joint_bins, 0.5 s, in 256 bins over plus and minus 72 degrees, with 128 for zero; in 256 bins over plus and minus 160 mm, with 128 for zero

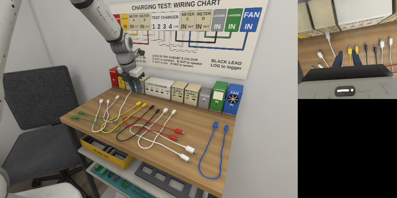R joints 32 30 104 -7 32 21, 542 -323 80, 18 -19 -97, -74 -67 0, 30. Torso joints 426. Base. Camera -108 -260 398, 85 -16 -50, -21 -98 -5

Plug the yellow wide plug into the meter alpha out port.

129 129 132 127 122 129 69 128 128 128 128
